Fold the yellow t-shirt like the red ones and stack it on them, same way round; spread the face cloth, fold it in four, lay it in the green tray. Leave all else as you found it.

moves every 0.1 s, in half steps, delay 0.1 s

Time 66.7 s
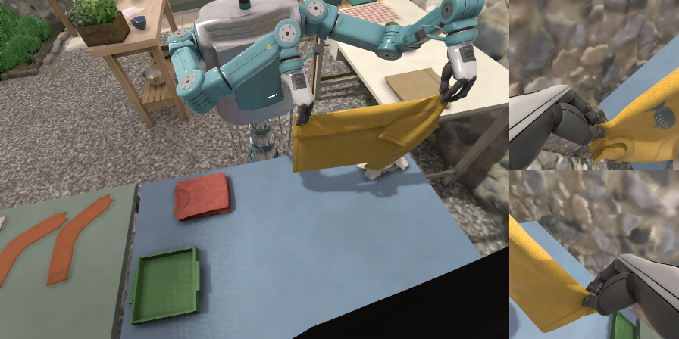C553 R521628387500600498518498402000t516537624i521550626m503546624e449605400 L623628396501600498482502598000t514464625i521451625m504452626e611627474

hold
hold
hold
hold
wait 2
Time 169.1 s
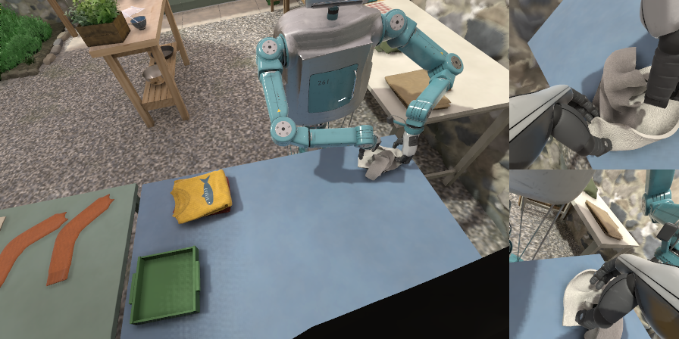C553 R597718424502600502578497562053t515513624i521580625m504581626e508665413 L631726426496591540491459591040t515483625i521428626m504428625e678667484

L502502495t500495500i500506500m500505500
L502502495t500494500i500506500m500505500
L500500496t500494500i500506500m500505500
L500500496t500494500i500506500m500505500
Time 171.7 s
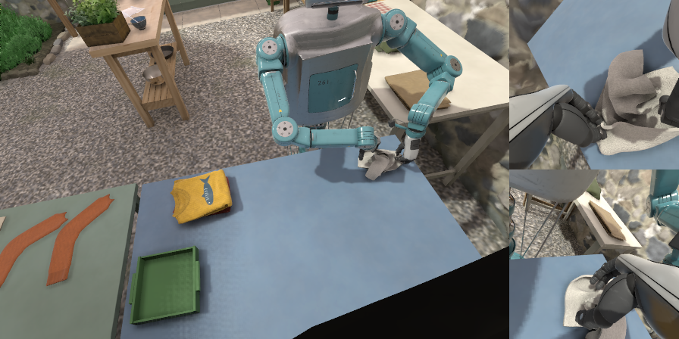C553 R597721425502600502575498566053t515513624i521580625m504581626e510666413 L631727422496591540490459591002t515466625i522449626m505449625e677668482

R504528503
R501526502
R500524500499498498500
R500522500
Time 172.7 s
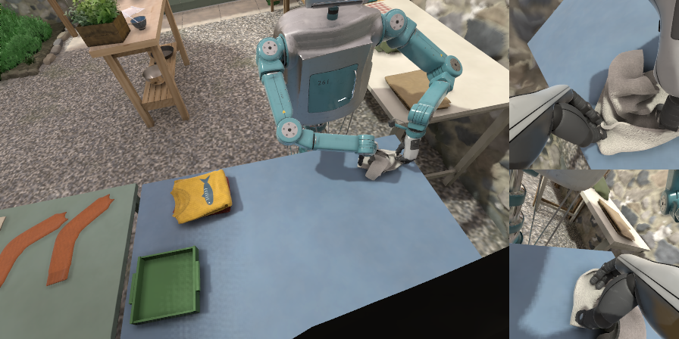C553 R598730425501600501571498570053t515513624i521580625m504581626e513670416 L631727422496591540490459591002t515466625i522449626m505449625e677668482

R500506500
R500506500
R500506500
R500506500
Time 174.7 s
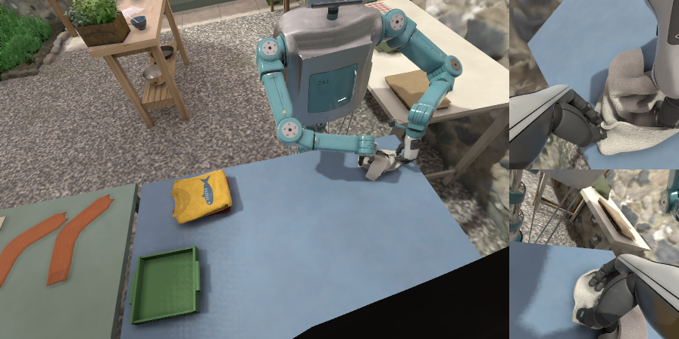C553 R598731425502600501571498570042t515517624i521573625m504574625e514670417 L631727422496591540490459591002t515466625i522449626m505449625e677668482

Rt500505500i500495500m500496500
Rt500505500i500495500m500496500
Rt500505500i500495500m500496501
Rt500505500i500495500m500496501
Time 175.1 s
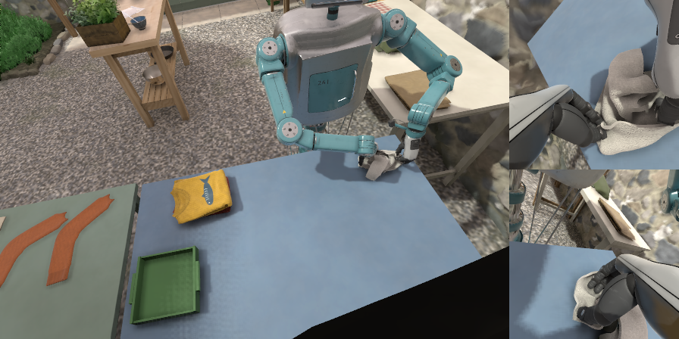C553 R598731425502600501571498570035t515519624i521568625m504570625e514670417 L631727422496591540490459591002t515466625i522449626m505449625e677668482

Rt500506500i500495500m500496500
Rt500506500i500495500m500495500
Rt500506500i500495500m500495500
Rt500506500i500494500m500495500
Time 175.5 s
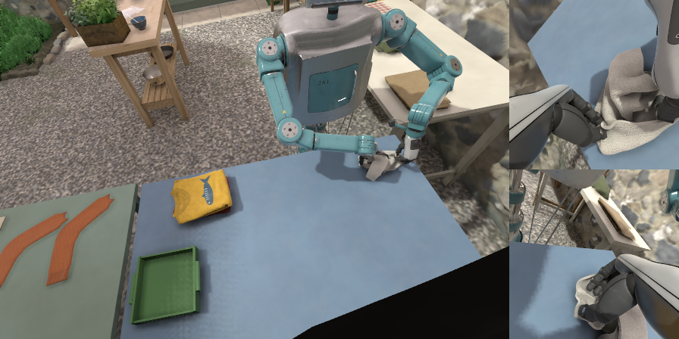C553 R598731425502600501571498570025t515523625i521562626m504564625e514670417 L631727422496591540490459591002t515466625i522449626m505449625e677668482

Rt500507500i500494500m500495500
Rt500507500i500494500m500495500
Rt500507499i500493499m500495500
Rt500508499i500493499m500495500
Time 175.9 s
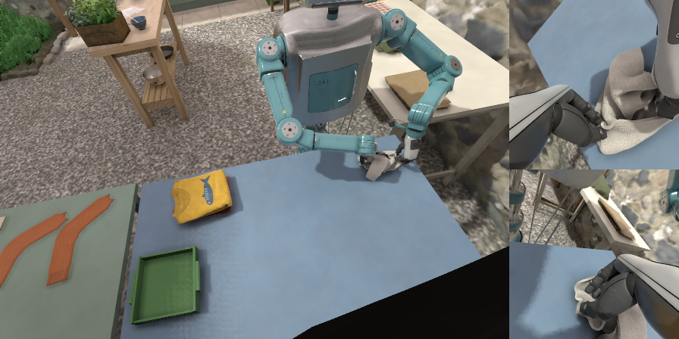C553 R598731425502600501571498570015t515528625i521556626m504559625e514670417 L631727422496591540490459591002t515466625i522449626m505449625e677668482

Rt501507499i500493499m500495500
Rt501502500i500494499m500495500
Ri500494499m500495500
Ri500498500m500495500
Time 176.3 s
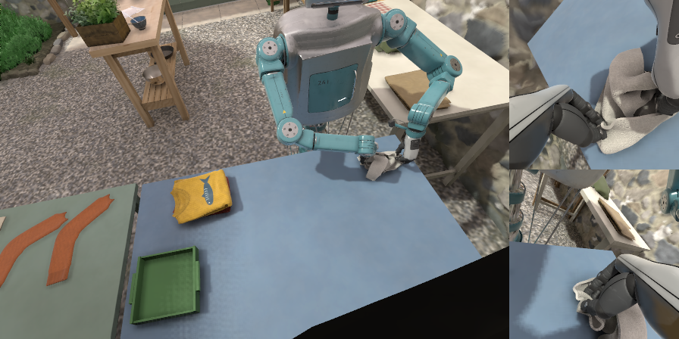C553 R598731425502600501571498570008t515530625i522552626m504554626e514670417 L631727422496591540490459591002t515466625i522449626m505449625e677668482

R496508500m500494499
Rt500504499i499498499m500496499
Rt501513497i499491497m500497498
R497508499t502522493i498485494m500495496
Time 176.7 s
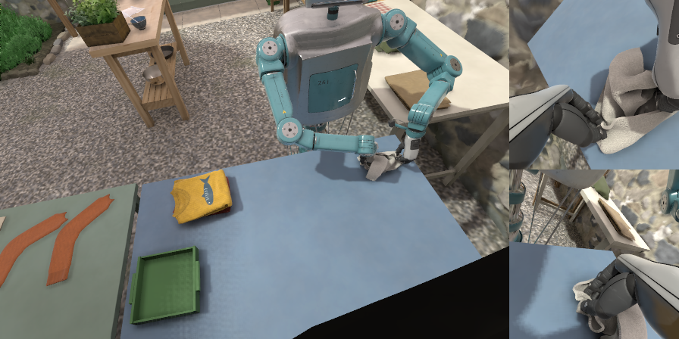C553 R598731425502600501571498570006t515530625i521551626m504550626e514670417 L631727422496591540490459591002t515466625i522449626m505449625e677668482

Rt503527490i498482492m500493496
Rt503527490
Ri498483492
hold
Rm501493497
R498508501
Rt503527490
Rm501493496
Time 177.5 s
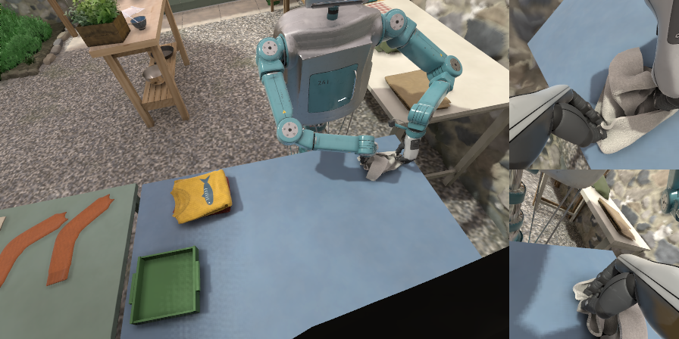C553 R598731425502600501571498570002t515532625i521549625m503548625e514670417 L631727422496591540490459591002t515466625i522449626m505449625e677668482

Ri497482492
hold
Rt503528490
hold
hold
R498510501
hold
R498508501
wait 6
R498498501503504501500 L500490500
R497484499503506501500 L500480500496500500500
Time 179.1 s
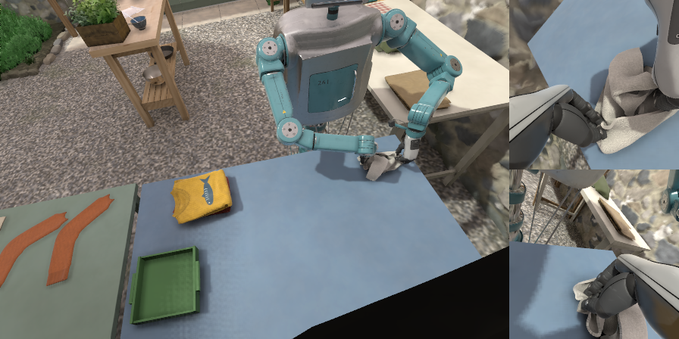C553 R598731425501600501572498570002t515532625i521549625m503548625e514670417 L631726422496591541490459591002t515466625i522449626m505449625e677668482

R495470498501512502500 L498468501491500500500
R494456496499518503500 L496460502488504499500
R490446494498524501500 L496452502486506498500
R487440491498528501500 L496448502484508499500
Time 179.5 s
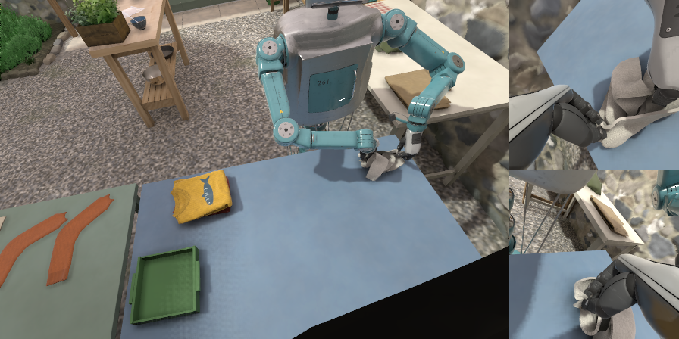C553 R596722424500600500580500560002t514532625i521549625m503549625e508667414 L631717422497595533492467594002t515466625i522448626m505449625e680665484

R487448491500524500500 L496454502486508498500
R489458492502520499500 L496462500488506499500
R489464492502516499500 L497468499491504500500
R489464492500516500500 L496468497491504500500
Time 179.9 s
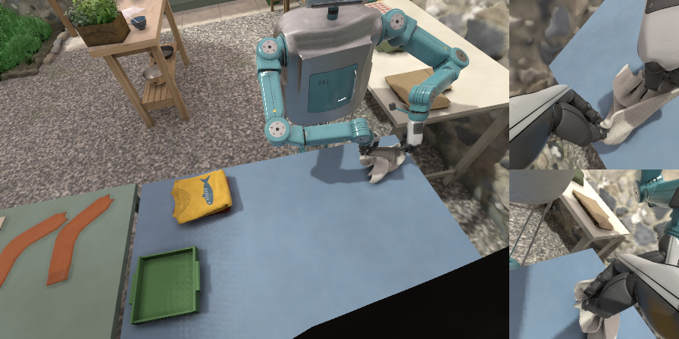C553 R594713423500600501588499547002t514532625i521549625m503549625e503664412 L630710421499597524496476597002t515466625i522448626m505449625e682662485

R485452488501522502500 L495458498487506500500
R484444486500528500500e472470485 L492450497485508501500
R488462490500520500500 L493466499489506501500
L497488499
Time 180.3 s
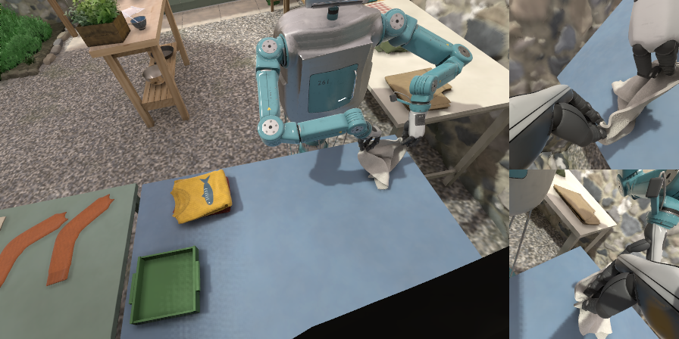C553 R591703420500600500595500532002t513532625i521549625m503549625e498660409 L629701421500599515501485599002t515466625i522448626m505449625e683659486

hold
hold
R500500500
hold
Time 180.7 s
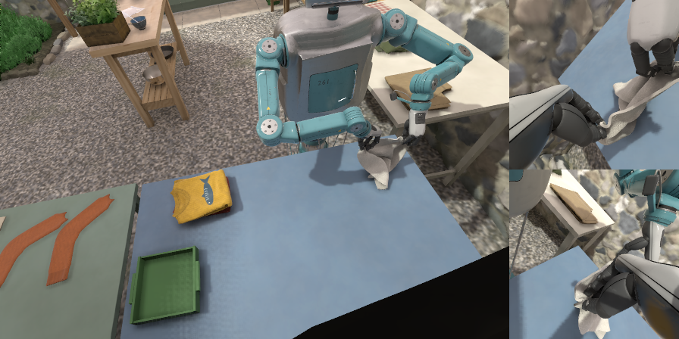C553 R591702420500600501595500531002t513532625i521549625m503549625e497659409 L629700421500599514501486599002t515466625i522448626m505449625e684659486

hold
hold
hold
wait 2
R493468495500512500500 L497470499497502499500
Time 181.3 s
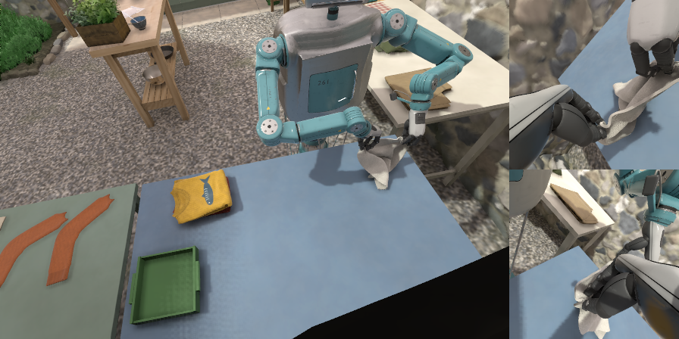C553 R591702420500600501595500531002t513532625i521549625m503549625e497659409 L629700421500599514501486599002t515466625i522448626m505449625e684659486

R487436488498522501500 L494440496495502498500e504478480
R482424482498528501500 L489428492495502498500e501476470
R481428480500528500500 L487432487497502499500e495484462
R478432478500528500500 L485434483498502501500e492484457
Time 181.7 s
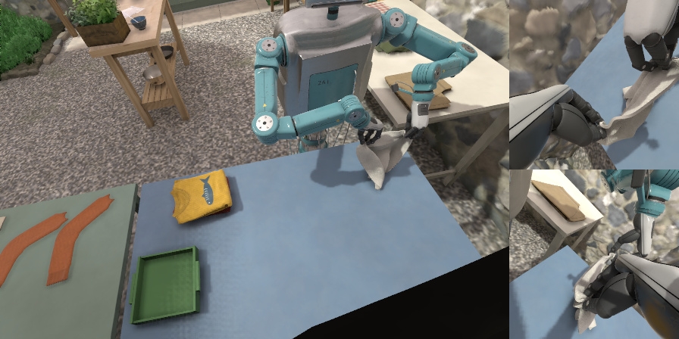C553 R588689417500600500599500515002t512532625i521549625m503550625e494654407 L627688419501599511503489599002t516465625i522448626m505449625e684655483

R476434474500528500500 L481436480496502502500
R472436471500530500500 L478438479496502500500
R471438470500530500500 L478440478496502500500
R469444469501528502500 L474444475496504500500
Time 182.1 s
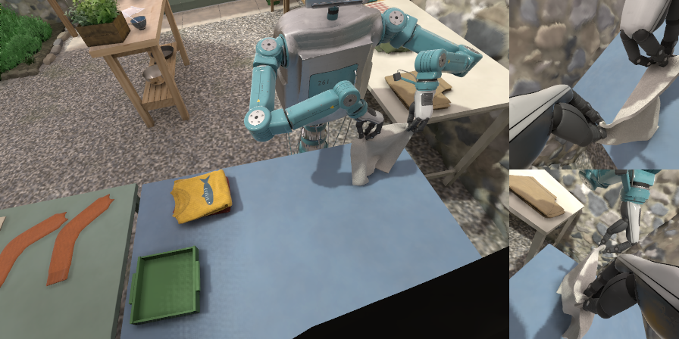C553 R582673411500600500600500490002t511533625i521548625m503550625e488645405 L622673414500600508504492600002t516465625i522448626m505449625e680651470

R468448467501528502500 L473448473
R466452463500528500500 L472454471497502499500
R463456463500528500500 L471460470496502500500e478472457
R462462461500530500500 L469464469496502500500e483462462
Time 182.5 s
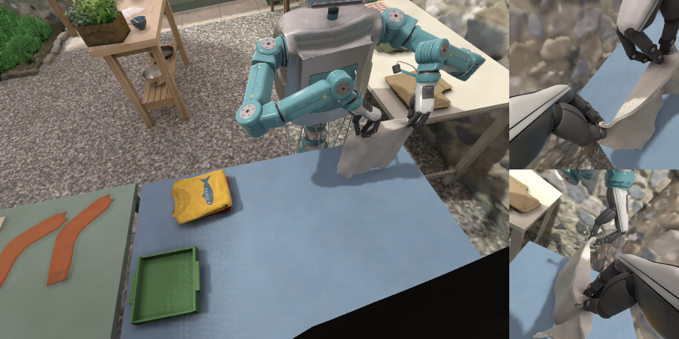C553 R575664404500600500596500472002t511533624i521548625m503550626e484640405 L617664409500600506506494600001t516465625i522448626m505450625e676649462

R462468461498530501500 L468468467496502500500e478468462
R459474458499528503500m502490495 L467476465496502500500
R458480456501528502500 L464482464496502500500
R457486454500528500500 L463488463496502500500
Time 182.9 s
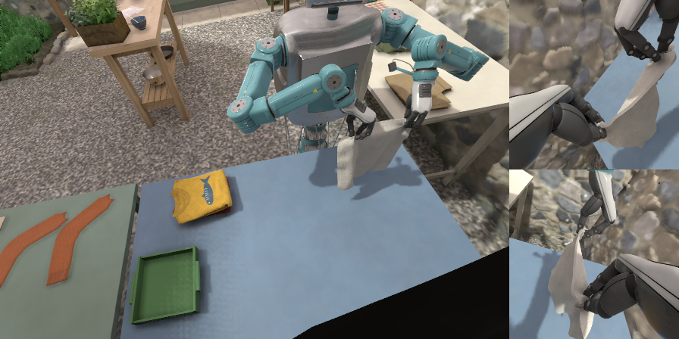C553 R566657394500600500587500450002t510533624i521548625m505551626e477634406 L608657401500600502508498600000t516465625i522448626m505452624e669642451

R458492456498528501500 L467494465496502500500
R473496473498518501500 L480500479
R488498490 L496500491497500499500
hold
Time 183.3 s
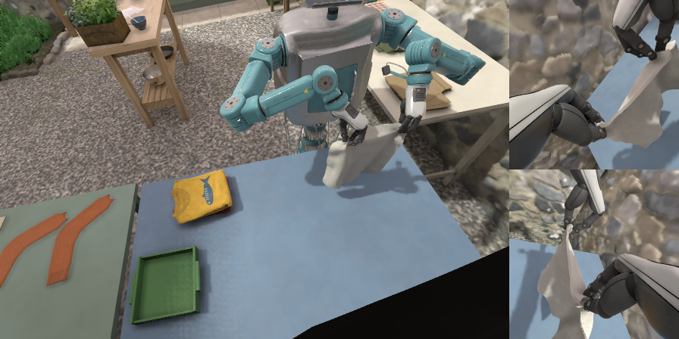C553 R560656389500600500579500439001t510533624i521548625m505551626e473634407 L603656396500600501509499600000t516465625i522448626m505453623e664641447

hold
hold
hold
R500502500
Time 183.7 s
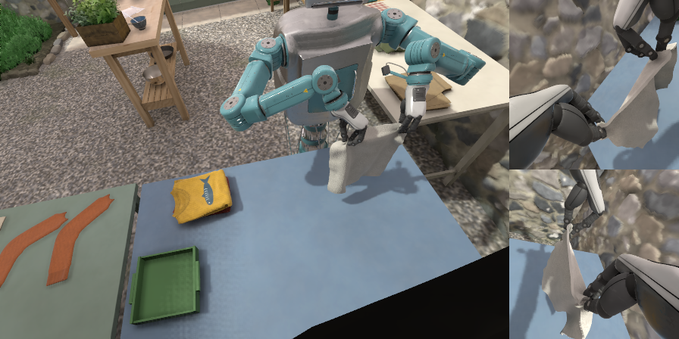C553 R560656388500600500579500439001t510533624i521548625m505551626e473634407 L603655395500600500509500600000t516465625i522448626m505453623e664641447

hold
hold
hold
hold
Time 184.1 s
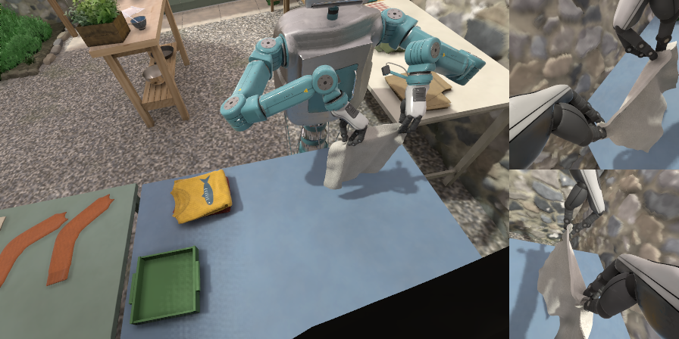C553 R560656389500600500579500439001t510533624i521548625m505551626e473634407 L603656395500600500509500600000t516465625i522448626m505453623e664641447

hold
hold
hold
hold
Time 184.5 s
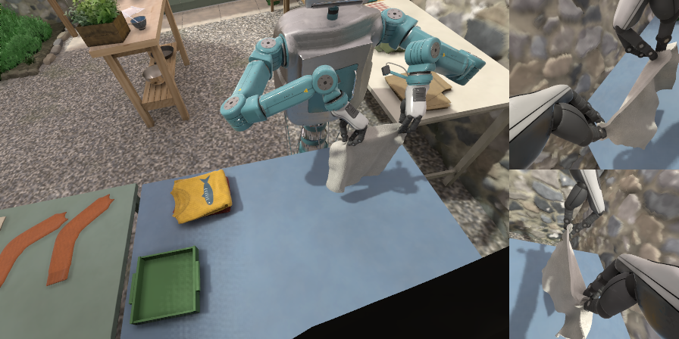C553 R560656389500600500579500439001t510533624i521548625m505551626e473634407 L603656395500600500509500600000t516465625i522448626m505453623e664641447

hold
hold
hold
hold
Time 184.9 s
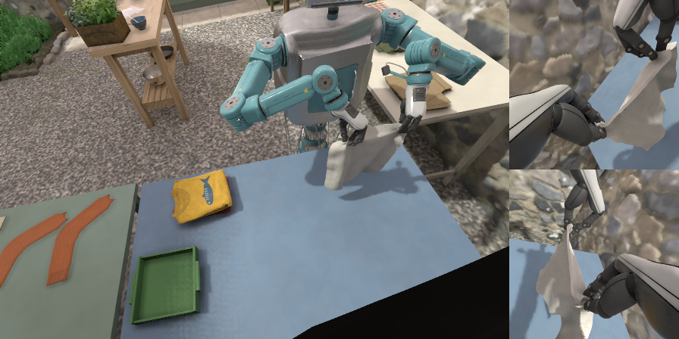C553 R560656389500600500579500439001t510533624i521548625m505551626e473634407 L603656395500600500509500600000t516465625i522448626m505453623e664641447

hold
hold
hold
hold
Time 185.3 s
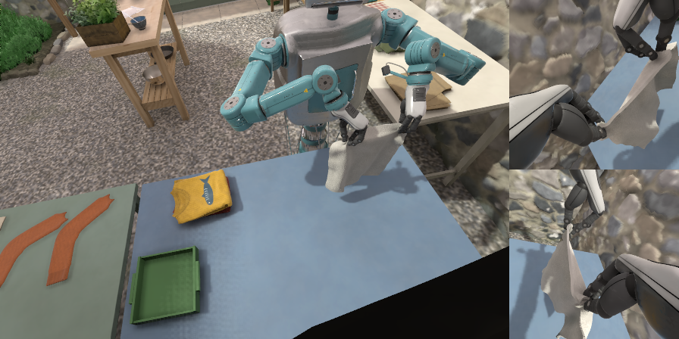C553 R560656389500600500579500439001t510533624i521548625m505551626e473634407 L603656395500600500509500600000t516465625i522448626m505453623e664641447

hold
hold
hold
hold
